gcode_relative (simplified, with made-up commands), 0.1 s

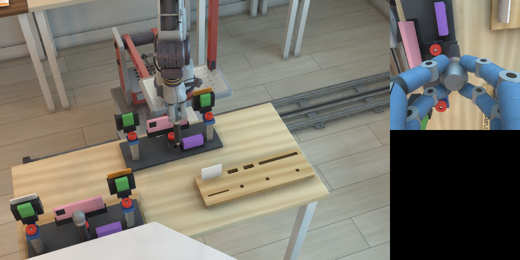R 682 -115 236, -1 3 -100, 100 -9 -1, 11, tips 19 -14 146, 18 13 146, -18 10 146, -18 -12 146. Base. Camera 1684 -419 1311, -63 23 -74, 35 94 0

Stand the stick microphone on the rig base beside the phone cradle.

G91 G1 X-1.0 Y-0.7 Z-5.5 A0.0 B0.0 C0.0 S0.0
